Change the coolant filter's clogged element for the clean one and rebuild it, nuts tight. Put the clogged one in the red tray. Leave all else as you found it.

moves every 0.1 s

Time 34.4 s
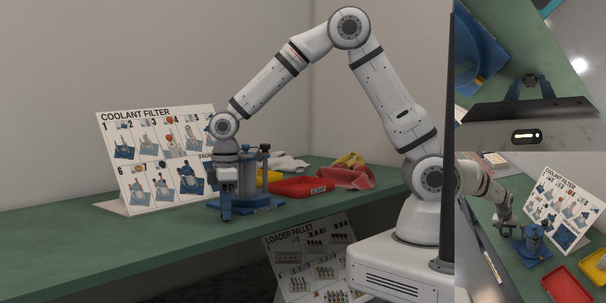C509 R498595601500600500515500401038e571481594

R500497500
R500489500
R500478500500505500500
R500467501500520500500
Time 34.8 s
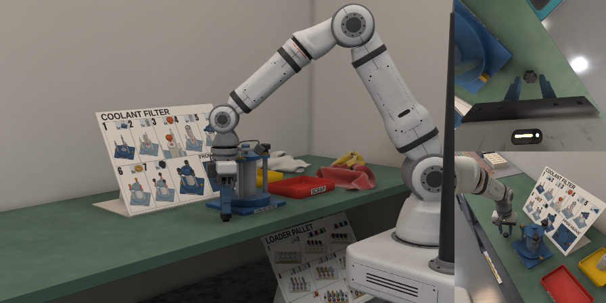C509 R498590601500600500510500400038e573479594

R501456503500536500500
R504446506500549500500
R507440511500556499500
R512440518500559499500
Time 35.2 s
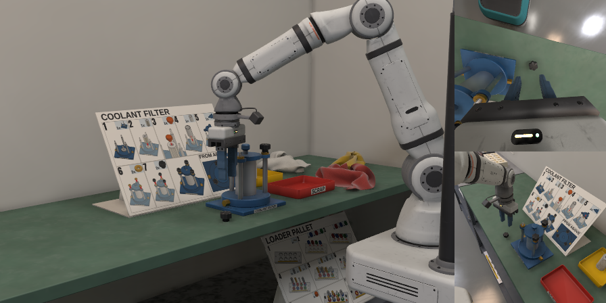C509 R500567604500600500443500418038e584474593

R516445526500559499500
R523453535500559499500
R528464542500560499500
R532476548500560499500
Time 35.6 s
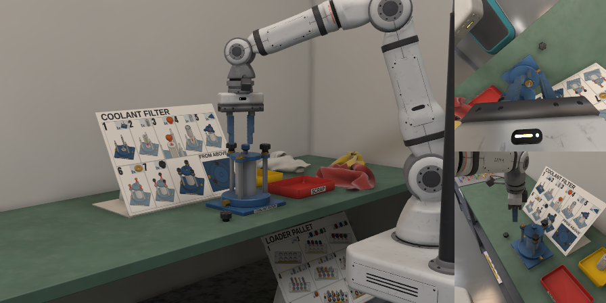C509 R510550619500600500401500488038e596470595

R534487551500559499500
R535496552500558499500
R531504547500552499500
R523510534501540499500
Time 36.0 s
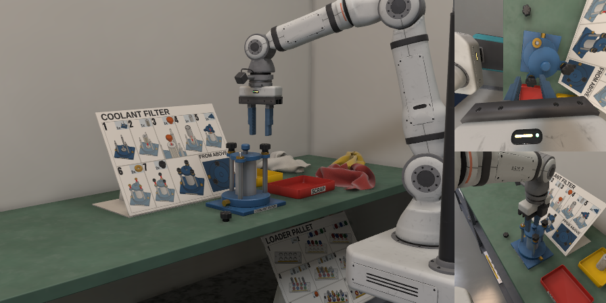C509 R523548638500600499420501560038e604469597

R513513519501526499500
R505509508501513500500
hold
R500500500
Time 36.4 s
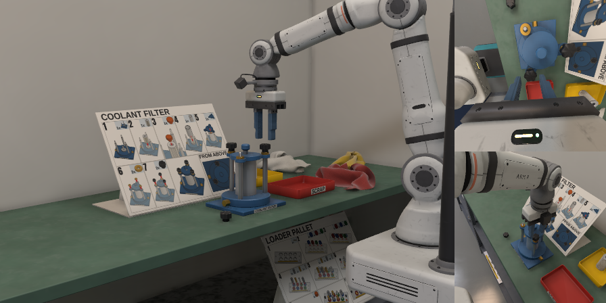C509 R526551642500600500432500573038e604469598

hold
hold
hold
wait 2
R500509500
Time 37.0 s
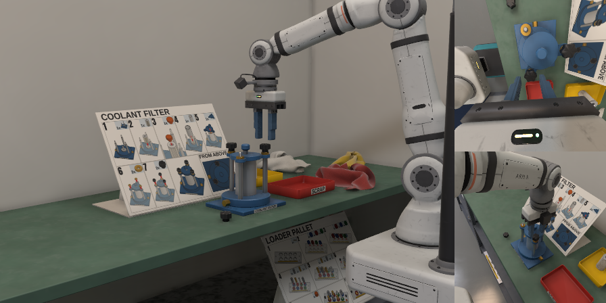C509 R526551642500600500432500573038e604469598

R500517500500499500500
R500519500
R500514500
R500508500
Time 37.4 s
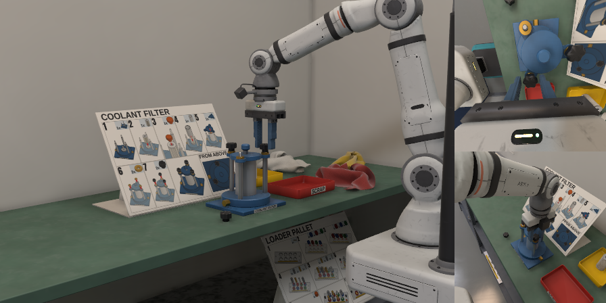C509 R525558642500600500431500572038e603469599

hold
hold
hold
R500499500500500500479
R500499500500495500500
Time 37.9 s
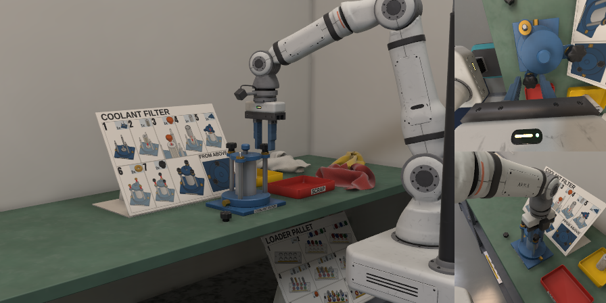C509 R525558642500600500431500572038e602469599

R500499500500475500500
R500499500500453500500
R500500500500441500500
R500500500500439501500
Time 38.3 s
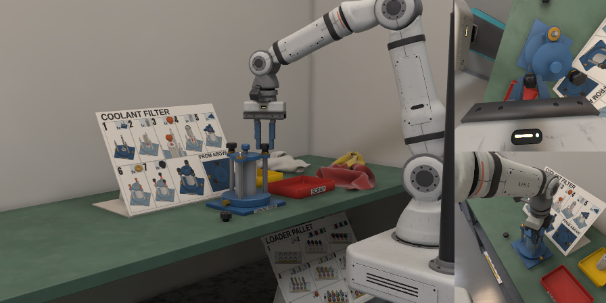C509 R525558642501600500401501516025e602469599

R500500500500438501500
R500500500500438501500
R500500500500438501491
R499500500500438501500
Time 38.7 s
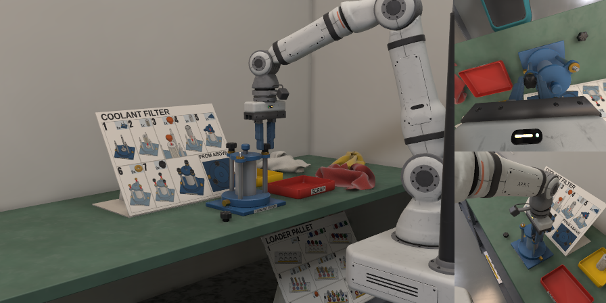C509 R526558642501600500425501434025e602469599

R499500500500438501500
R499500500500439502500
R499500500499439502500
R499500500499438501500
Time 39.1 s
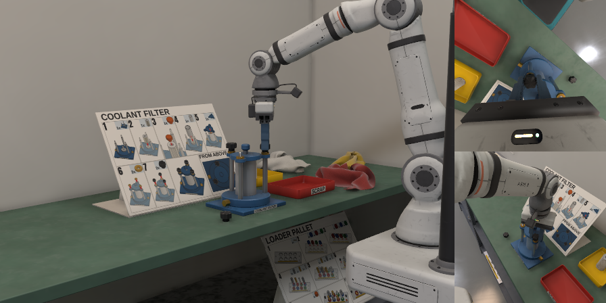C509 R526558642501600501501501400025e602469599

R499499500499438501500
R499499500499438501500
R499499499499438501500
R499499499499438501500
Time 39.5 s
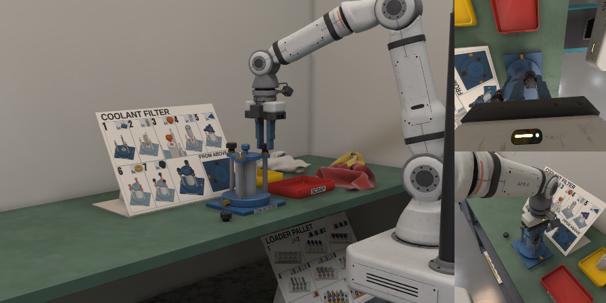C509 R526558642501600501578500437025e602469599

R499499499499439501500
R499499499498439501500
R500499499498438501500
R500499499499438501500
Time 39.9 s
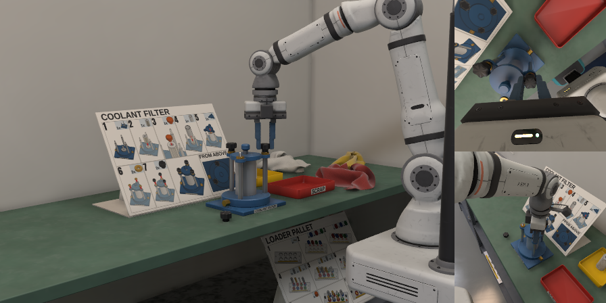C509 R525558642500600501598500519025e602469599

R500499499499438500500
R500499499499442500500
R500499499499463500500
R500500499499485500500
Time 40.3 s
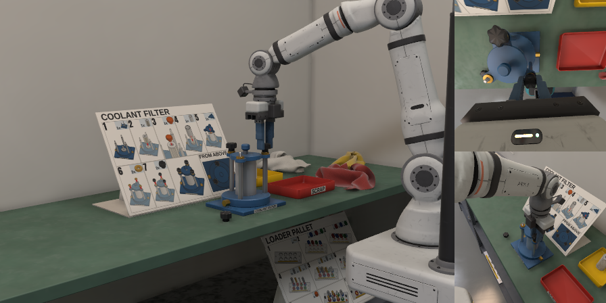C509 R525558642500600501567499574025e602469599

hold
hold
R500500499499501500511
R500500499499505500500
R500500499499525500500
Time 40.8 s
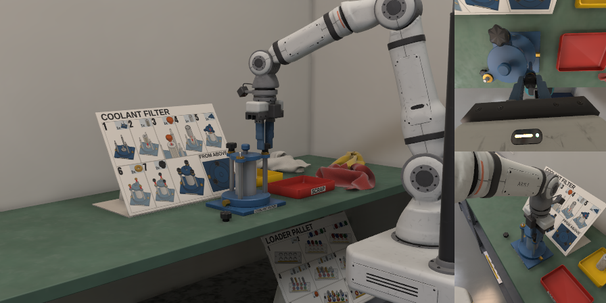C509 R525558642500600500568499573027e602469599

R500500500499547500500
R500499501500559500500
R500499500500561499500
R500500499500562499500
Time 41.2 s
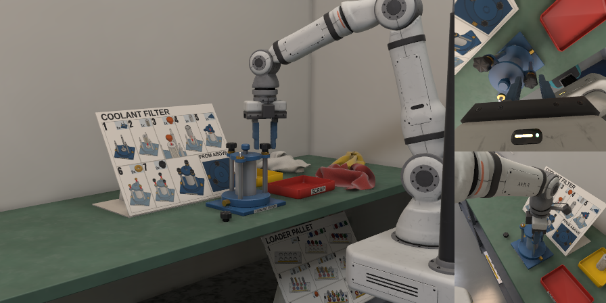C509 R525558642500600500600500508036e602469599

R500500500500562500500
R500500500500562500500
R501499500500561499500
R501500500500561499500
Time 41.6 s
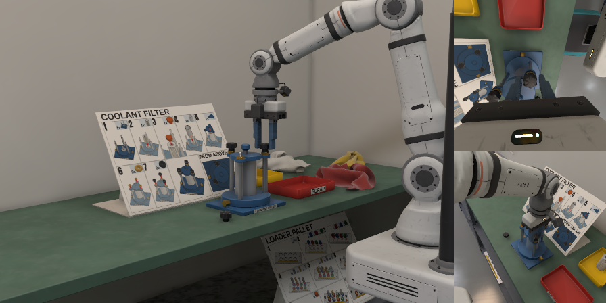C509 R525558642500600500571500429036e602469599

R500500500500562499500
R500500500500562500500
R500500500500562500500
R500500500500562500500
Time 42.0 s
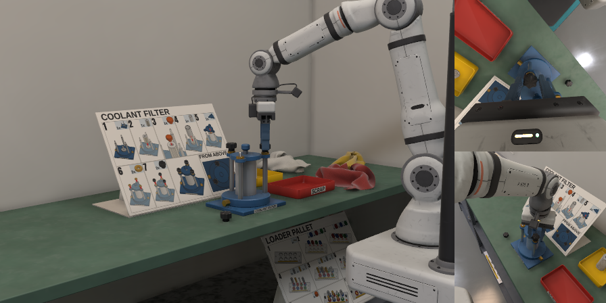C509 R525558642500600500491500400036e603469599

R500500500499562499500
R500500500499561499500
R500500500500561500500
R500499500500562500500
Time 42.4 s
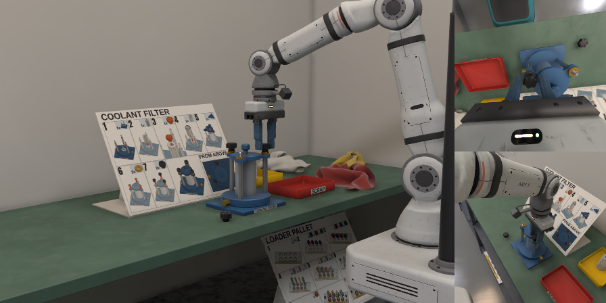C509 R525558642500600500418500442036e602469599

R500499500500562500500
R500500500500562499500
R500500500500562499500
R500500500500562500500
